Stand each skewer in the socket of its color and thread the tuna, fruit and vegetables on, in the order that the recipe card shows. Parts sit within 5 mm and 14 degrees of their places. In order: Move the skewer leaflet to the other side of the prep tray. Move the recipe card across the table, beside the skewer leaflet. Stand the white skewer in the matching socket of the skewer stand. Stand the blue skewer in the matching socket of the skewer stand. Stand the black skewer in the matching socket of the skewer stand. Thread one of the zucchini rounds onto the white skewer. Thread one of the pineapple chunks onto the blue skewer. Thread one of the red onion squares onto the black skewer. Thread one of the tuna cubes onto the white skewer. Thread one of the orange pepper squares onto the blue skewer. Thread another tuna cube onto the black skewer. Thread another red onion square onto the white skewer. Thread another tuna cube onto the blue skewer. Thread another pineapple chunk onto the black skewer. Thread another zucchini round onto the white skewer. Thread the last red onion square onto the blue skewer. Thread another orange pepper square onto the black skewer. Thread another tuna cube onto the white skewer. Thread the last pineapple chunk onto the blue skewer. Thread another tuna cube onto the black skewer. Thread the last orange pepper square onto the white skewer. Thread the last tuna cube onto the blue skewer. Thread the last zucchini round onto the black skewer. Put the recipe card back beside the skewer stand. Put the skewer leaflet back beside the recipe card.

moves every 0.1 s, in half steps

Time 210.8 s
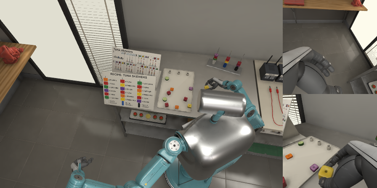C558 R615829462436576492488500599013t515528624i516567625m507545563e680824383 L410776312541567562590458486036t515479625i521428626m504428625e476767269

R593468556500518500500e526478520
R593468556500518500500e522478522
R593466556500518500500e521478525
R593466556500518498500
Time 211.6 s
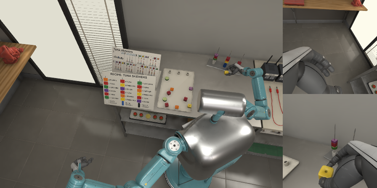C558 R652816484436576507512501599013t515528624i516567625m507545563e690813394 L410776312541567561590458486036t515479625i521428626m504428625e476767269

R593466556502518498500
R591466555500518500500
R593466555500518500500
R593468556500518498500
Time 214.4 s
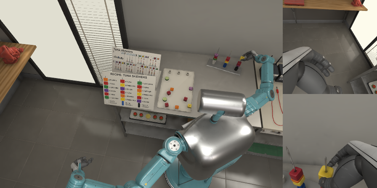C558 R694820522442577528543500590013t515528624i516567625m507545563e693793417 L410776312541567561590458486036t515479625i521428626m504428625e476767269

R500572498
R500548500
R500522500
R500506500t502511497
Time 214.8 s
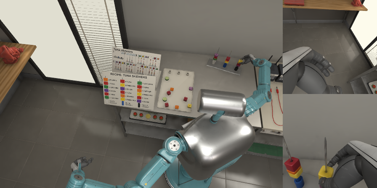C558 R694828521442577528543500590013t515528624i516567625m507545563e690798417 L410776312541567561590458486036t515479625i521428626m504428625e476767269

hold
hold
Rt501505499i501495499
R500498500t499500500i500499500
R500496500t499499500i500501500
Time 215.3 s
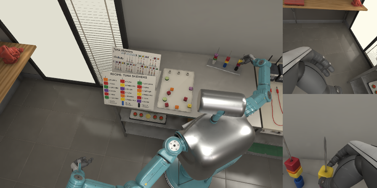C558 R694828521442577528543500590014t516527624i516568625m507545563e690798417 L410776312541567561590458486036t515479625i521428626m504428625e476767269

R500494500t500499500i500501500
R500482500t500498500i500502500
R500466500t500497500i500503500
R500436500t500494500i500505500m500499504
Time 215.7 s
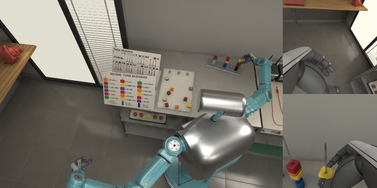C558 R694825521442577528543500590018t516525624i515570625m507545563e691796417 L410776312541567561590458486036t515479625i521428626m504428625e476767269

R500408502m500499506
R498394502t500496500m500500506
R492396499t500497500i500502500m500500506
R466432494t500494500i500505500m500500505
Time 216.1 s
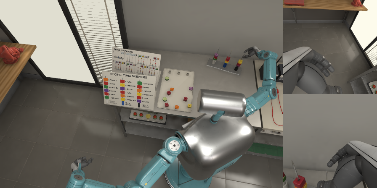C558 R693804522442577528543500590025t515519624i515575625m507544570e695788418 L410776312541567561590458486036t515479625i521428626m504428625e476767269

R435472491498500498500m500499504
R410508488497500496500
R396524486497500496500
R389534483497500496500e496528487
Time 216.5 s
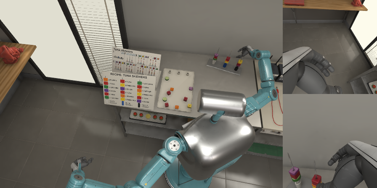C558 R676803519444579527544500590032t515514624i515579625m507543574e695791416 L410776312541567561590458486036t515479625i521428626m504428625e476767269

R389532483
R391534483497498496500
R392532485497498496500
R392534485497500496500
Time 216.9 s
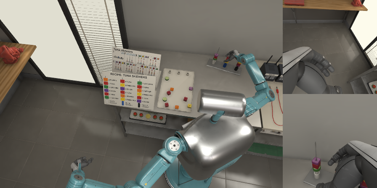C558 R653810516447581525543500590032t515514624i515579625m507543574e692796416 L410776312541567561590458486036t515479625i521428626m504428625e476767269

R391532483499500496500
R391532483499498496500
R389532483497498496500
R390532485
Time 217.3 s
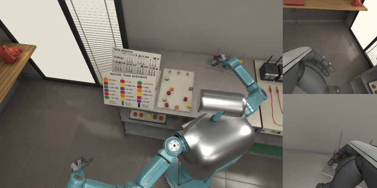C558 R630817512449583524543500590032t515514624i515579625m507543574e684802421 L410776312541567561590458486036t515479625i521428626m504428625e476767269

R390532485497500496500
R391534483497500496500
R391532483497500496500
R391532483497500496500
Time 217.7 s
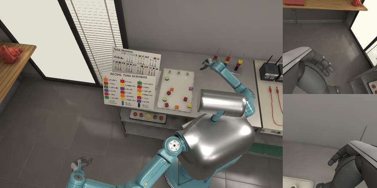C558 R607824509452584523543500590032t515514624i515579625m507543574e669810427 L410776312541567561590458486036t515479625i521428626m504428625e476767269

R391532483497500496500
R391534483499500496500
R391534483499500496500
R389534483497498494500e413510512
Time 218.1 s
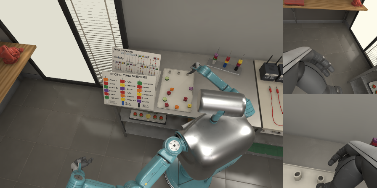C558 R587830505454586522544500590032t515514624i515579625m507543574e650816430 L410776312541567561590458486036t515479625i521428626m504428625e476767269

R389534483e412504510
R392532485499500496500e409502504
R393532482499500496500e407498500
R395530482497500496500e408492498
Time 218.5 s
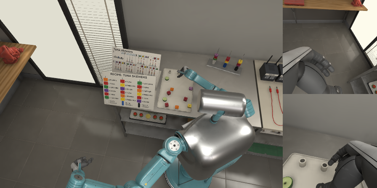C558 R561838502457588520543500590032t515514624i515579625m507543574e631816431 L410776312541567561590458486036t515479625i521428626m504428625e476767269

R404530485497500496500
R427522489
R452514492
R479506496500500500500
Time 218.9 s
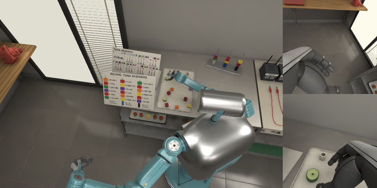C558 R545843499458589519543501590032t515514624i515579625m507543574e617814430 L410776312541567561590458486036t515479625i521428626m504428625e476767269

R494502499
hold
hold
hold
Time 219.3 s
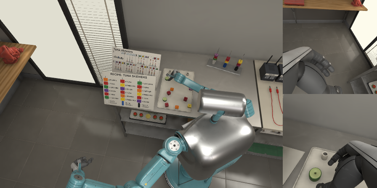C558 R544843499459589519543501590032t515514624i515579625m507543574e616814430 L410776312541567561590458486036t515479625i521428626m504428625e476767269

R489516516
R475532531500500498500
R473538531
R480538522
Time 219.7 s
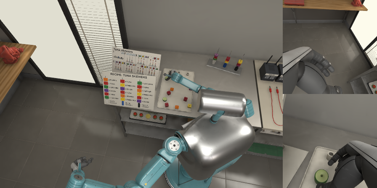C558 R540850504460589519543500590032t515514624i515579625m507543574e610811430 L410776312541567561590458486036t515479625i521428626m504428625e476767269

R490534512
R497528505t500504500i500497500
R500522500t500509500i500492500
R500518498t500512500i500488500
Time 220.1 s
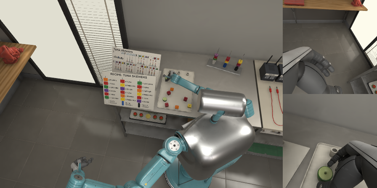C558 R539855505459589519543500590024t515520624i515574625m507543574e607810430 L410776312541567561590458486036t515479625i521428626m504428625e476767269

Rt500503500i500497500
Ri500499500
Rt500502499i500496499
Rt501508499i501491498m500500498
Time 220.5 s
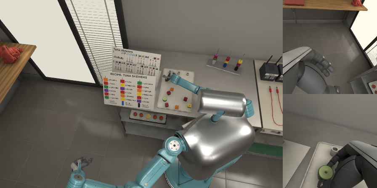C558 R539856505459589519543500590019t515522624i515570625m507543574e607810429 L410776312541567561590458486036t515479625i521428626m504428625e476767269

Rt500512498i501488497m500500497
Rm500500497
Ri501489498m500500497
R500494500t501511498i501488498m500500497
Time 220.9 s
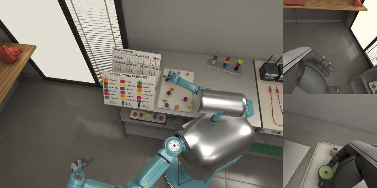C558 R539856505459589519543500590017t515524624i515569625m507543570e607810429 L410776312541567561590458486036t515479625i521428626m504428625e476767269

R500480500m500500497
R506462501m500500497
R515444503
R538438509i502489497m500500497e542500519
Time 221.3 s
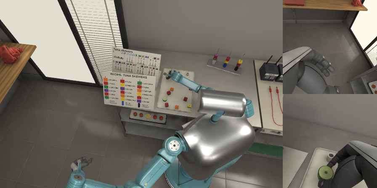C558 R541849505459589519543500590017t515523624i515568625m507543567e609810430 L410776312541567561590458486036t515479625i521428626m504428625e476767269

R567442521e563504523
R588448525500500500500e575504521
R594450526m500501498e576502519
R594448526
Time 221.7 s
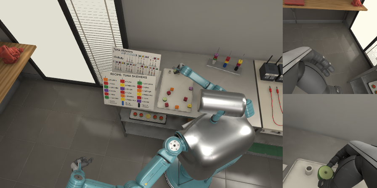C558 R560836510459589520543500590018t515523624i516568625m507544564e624811435 L410776312541567561590458486036t515479625i521428626m504428625e476767269

R592450526
R592448526
R592448526
R594448526
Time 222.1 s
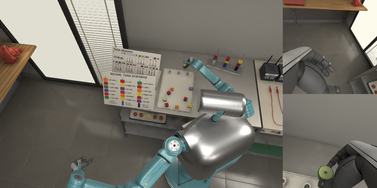C558 R579825516459589519543500590018t515523624i516568625m507544563e638809438 L410776312541567562590458486036t515479625i521428626m504428625e476767269

R592448526e565474511
R592450526
R594450526
R594450526
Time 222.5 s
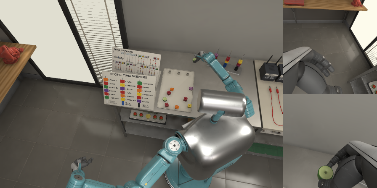C558 R599814521459589519543500590018t515523624i516568625m507544563e651804440 L410776312541567561590458486036t515479625i521428626m504428625e476767269

R592448526
R592448526
R594450526
R596458526
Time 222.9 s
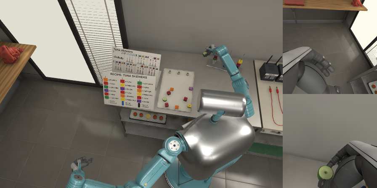C558 R619803527459589519543500590018t515523624i516568625m507544563e660797440 L410776312541567562590458486036t515479625i521428626m504428625e476767269

R596466528
R598474527e544468496
R603484528
R602492526
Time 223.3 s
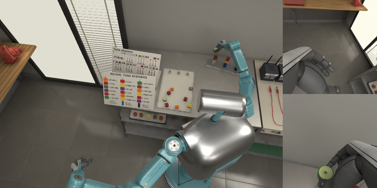C558 R640799533459589519543501590018t515523624i516568625m507544563e669791440 L410776312541567561590458486036t515479625i521428626m504428625e476767269

R598496527500500502500
R581500522
R556500516502500500500
R530500509
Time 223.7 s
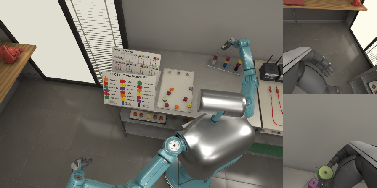C558 R655799537459589519543500590018t515523624i516568625m507544563e673787439 L410776312541567561590458486036t515479625i521428626m504428625e476767269

R513500504
hold
hold
Rt502512498i501490498m500501500
R496500503
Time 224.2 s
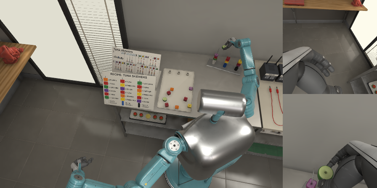C558 R656799537459589519543500590018t515523624i516568625m507544563e673786439 L410776312541567561590458486036t515479625i521428626m504428625e476767269

R483504517
R469506532500502500500
R465506533
R474506525
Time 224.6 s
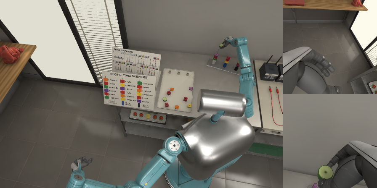C558 R651800542459589519544500590018t516524624i515569625m507545563e667785443 L410776312541567561590458486036t515479625i521428626m504428625e476767269

R488508514
R497514505
R498520500
R500528500
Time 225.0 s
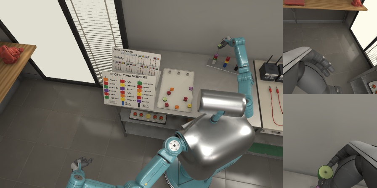C558 R649802544459589520544500590018t516524624i515569625m507545563e665785444 L410776312541567561590458486036t515479625i521428626m504428625e476767269

R500552500
R500578500
R500592500
R500586500
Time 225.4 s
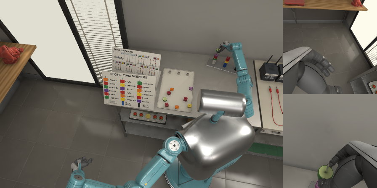C558 R649817544459589520543500590018t516524624i515569625m507545563e665791441 L410776312541567561590458486036t515479625i521428626m504428625e476767269

R500558498
R500528500
R500508500
hold
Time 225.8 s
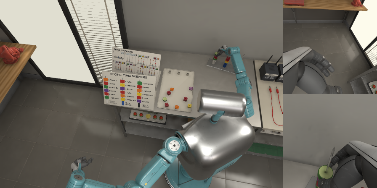C558 R649825544459589520544500590018t516524624i515569625m507545563e665795440 L410776312541567561590458486036t515479625i521428626m504428625e476767269

hold
hold
Rt500505499i500494499
R500498500t501500500i500499500
R500496500t500499500i500501500
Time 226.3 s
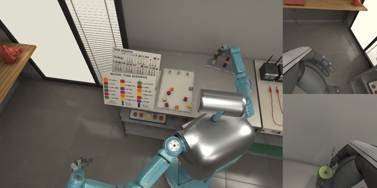C558 R649825544459589520544500590019t516523624i515569626m507545563e665795440 L410776312541567561590458486036t515479625i521428626m504428625e476767269

R500494500t500499500i500502500
R500484500t500498500i501502500
R500468500t500497500i501502500
R500440500t499493500i500506500m500499504
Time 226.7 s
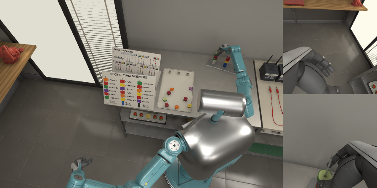C558 R649820544459589520544500590024t516520625i516573626m507545563e665793441 L410776312541567561590458486036t515479625i521428626m504428625e476767269

R500418500t500495500m500499506
R498404498t500497500m500500506
R492406491500498500500t500501500i500500499m500500506
R476432468500496500500t500501500i500499500m500499505e518486497
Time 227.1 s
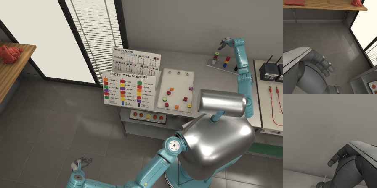C558 R648800542459589520543500590029t516517625i515577625m507544571e665786443 L410776312541567561590458486036t515479625i521428626m504428625e476767269

R457464443500496500500
R444492425498494500500m499500502
R439510419498494500500
R439528419498494500500m500500501
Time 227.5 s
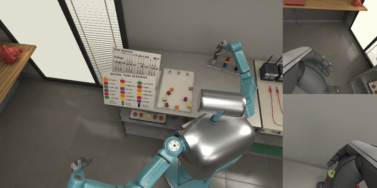C558 R636799527459589518540500592028t516517625i515576626m506544574e672792438 L410776312541567561590458486036t515479625i521428626m504428625e476767269

R442540423498492502500
R444552425498492502500
R444560427498494500500
R444564427498494500500
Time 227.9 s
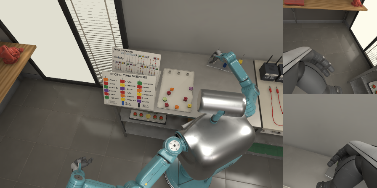C558 R624810511458589516536500593028t516517625i515576626m506543574e676801430 L410776312541567561590458486036t515479625i521428626m504428625e476767269

R447562428498492500500
R447562428498492500500e509534462
R447562428500494500500
R447562428500494500500
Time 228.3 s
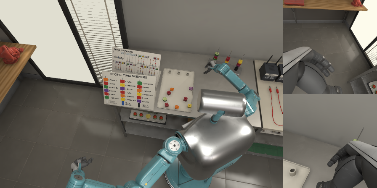C558 R613823496457589515531500595028t516517625i515576626m506543574e677809421 L410776312541567561590458486036t515479625i521428626m504428625e476767269

R445562429498494500500
R447562428498494500500
R447562428500494500500
R449558432500494500500
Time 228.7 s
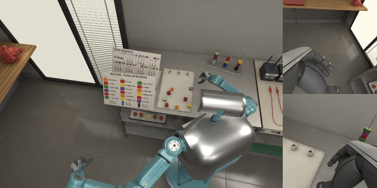C558 R603835482456589513528500596028t516517625i515576626m506543574e674817413 L410776312541567561590458486036t515479625i521428626m504428625e476767269

R452552437500494500500
R463540454
R476526470498496500500
R489514486
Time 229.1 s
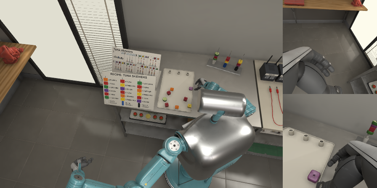C558 R595843472456589511524500597028t516517625i515576626m506543574e671823407 L410776312541567561590458486036t515479625i521428626m504428625e476767269

hold
R500500500500500500500
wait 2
R484510511500498500500e490502512
R469522522502496500500
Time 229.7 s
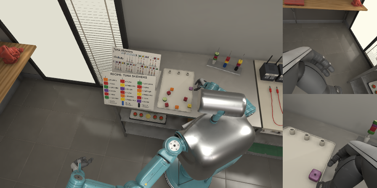C558 R594844472456589511524500597028t516517625i515576626m506543574e670823408 L410776312541567561590458486036t515479625i521428626m504428625e476767269

R466526524
R475528519
R488532510
R496538503t500503500i500496500
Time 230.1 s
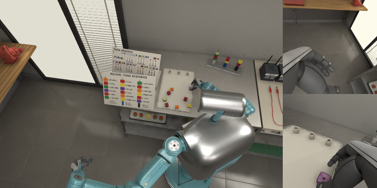C558 R588849476456589510523500597028t516517625i515576626m506543574e665825409 L410776312541567561590458486036t515479625i521428626m504428625e476767269

R500534500t500509500i500491500
R500526500t500506500i500493500
R500514500t500505499i501495499m500500499
Rt500501500i500497500m499500500
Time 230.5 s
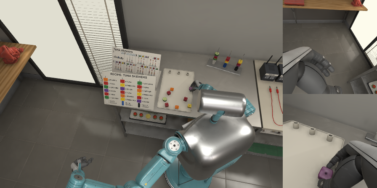C558 R588856476456589511523500597017t516524624i515568625m506543574e665826407 L410776312541567561590458486036t515479625i521428626m504428625e476767269

Rt500504500i500495500
Rt499503500m500500501
Rt499502499i500498499
Rt500506498i501494498m500500498
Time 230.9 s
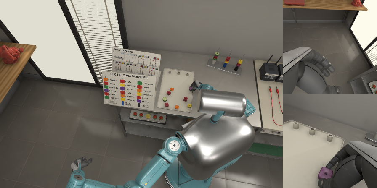C558 R588856476456589511523500597015t516525625i515567626m506543574e665826407 L410776312541567561590458486036t515479625i521428626m504428625e476767269

Rt500507498i501493498m500500497
R500494500t500504499i500497499m500500497
R500480500i500497499m500500497
R507458505m500500497
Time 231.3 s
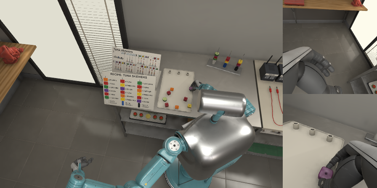C558 R588855476456589511523500597015t516525624i516566625m506543571e665826408 L410776312541567561590458486036t515479625i521428626m504428625e476767269

R518440511500502500500t500503500m500500497e514480524
R538434522
R561438536498504500500
R579442545500506500500
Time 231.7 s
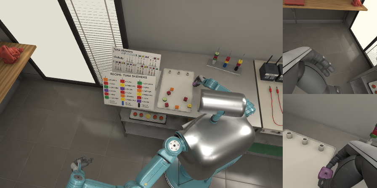C558 R596842481456589511524500597015t516525624i515566625m506543568e670821412 L410776312541567561590458486036t515479625i521428626m504428625e476767269

R586444548500506500500
R586444548500506500500
R586444550500506500500e549448514
R586444548500506500500e547446512
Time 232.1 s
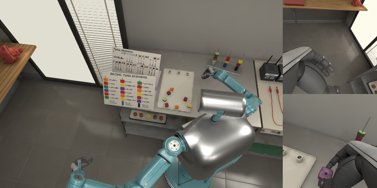C558 R614830491456589513529500596015t516525624i515566625m506543568e681811415 L410776312541567562590458486036t515479625i521428626m504428625e476767269

R586444548500506500500
R586442548500506500500
R586442548500506500500
R584444548500508500500
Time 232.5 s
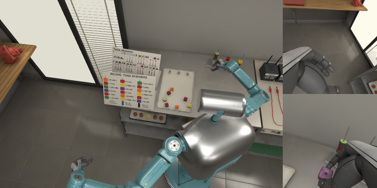C558 R632818501457589515533500595015t516525624i515566625m506543568e688801417 L410776312541567562590458486036t515479625i521428626m504428625e476767269

R584446550500508500500
R588448549500506500500
R590454551502506500500
R590460551502506500500
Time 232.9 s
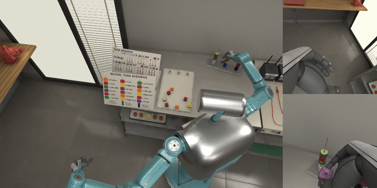C558 R648808510457589516537501593015t516525624i515566625m506543568e692793419 L410776312541567561590458486036t515479625i521428626m504428625e476767269

R593466553500508498500
R591470553500508498500t500505499i500496499m500501499
R588474551t500506499i500495499m500501498
R574482542502504500500t501507499i501494499m500501498
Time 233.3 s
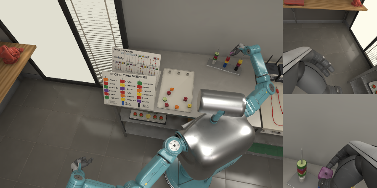C558 R667801521458589518541501591015t516525624i515566625m506544567e691785424 L410776312541567561590458486036t515479625i521428626m504428625e476767269

R554488529502504500500t501508498i501493498m500500497
R529494517500504498500t501509498i501491498m500500497
Rt501507498i501492498
R500500502t500504499i500496499
